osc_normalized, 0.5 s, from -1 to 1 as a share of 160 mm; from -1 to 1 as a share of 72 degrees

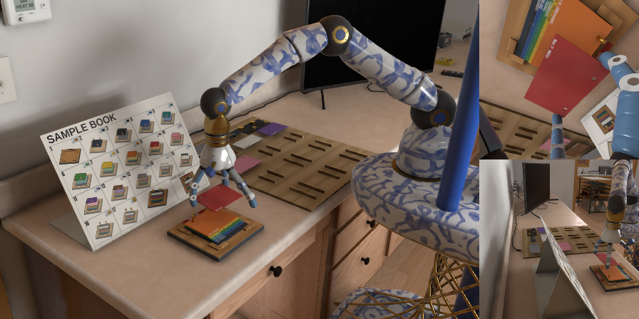R 418 435 845, -1 -1 -100, 100 1 -1, 142, tips 0 -112 126, 59 31 149, -63 32 149. Base. Camera -313 1235 1492, 57 -69 -45, -77 -64 1

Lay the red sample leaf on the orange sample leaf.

[-0.053, 0.211, -0.094, 0.000, 0.000, 0.000, -0.90, 0.000, 0.000, 0.000, 0.000, 0.000, 0.000, 0.000, 0.000, 0.000, 0.000, 0.000, 0.000]
